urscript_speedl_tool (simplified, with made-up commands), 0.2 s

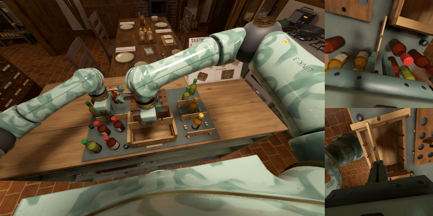R -51 400 218, 0 100 -1, -16 1 99, 3. L -258 465 303, 0 100 -1, 16 -1 -99, 18. Base. Camera 574, 0 82 58, 100 0 0

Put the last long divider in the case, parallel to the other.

right: speedl(in_tool([0.001, -0.002, 0.077, 0.00, 0.00, 0.00]), a=5)
right: rq_move(255)
left: speedl(in_tool([0.000, 0.000, 0.000, 0.00, 0.00, 0.00]), a=5)
left: rq_move(213)
set_base([0.000, 0.000, 0.00])
